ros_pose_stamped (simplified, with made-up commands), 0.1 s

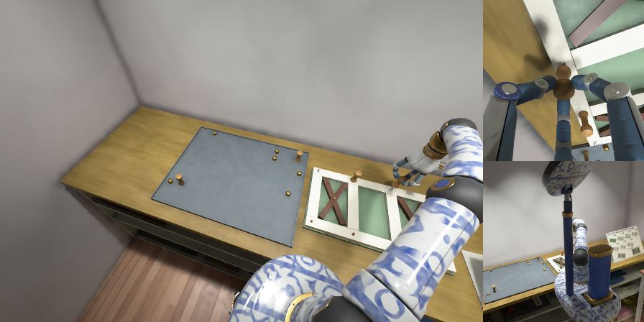R 642 -275 115, 0 1 -100, -64 77 1, 22, tips 0 -19 146, 17 10 146, -17 10 146. Base. Camera 12 176 773, 60 21 -78, 33 -94 0
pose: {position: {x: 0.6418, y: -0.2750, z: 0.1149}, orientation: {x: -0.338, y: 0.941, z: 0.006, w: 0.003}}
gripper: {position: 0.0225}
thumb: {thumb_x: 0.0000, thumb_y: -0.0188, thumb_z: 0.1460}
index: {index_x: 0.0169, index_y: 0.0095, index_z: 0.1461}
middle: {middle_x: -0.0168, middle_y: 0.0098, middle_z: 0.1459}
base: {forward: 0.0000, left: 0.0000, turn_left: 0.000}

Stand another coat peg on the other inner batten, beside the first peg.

pose: {position: {x: 0.6419, y: -0.2751, z: 0.1116}, orientation: {x: -0.338, y: 0.941, z: 0.006, w: 0.003}}
gripper: {position: 0.0076}
thumb: {thumb_x: 0.0000, thumb_y: -0.0089, thumb_z: 0.1417}
index: {index_x: 0.0039, index_y: 0.0022, index_z: 0.1398}
middle: {middle_x: -0.0040, middle_y: 0.0024, middle_z: 0.1397}
base: {forward: 0.0000, left: -0.0001, turn_left: 0.000}
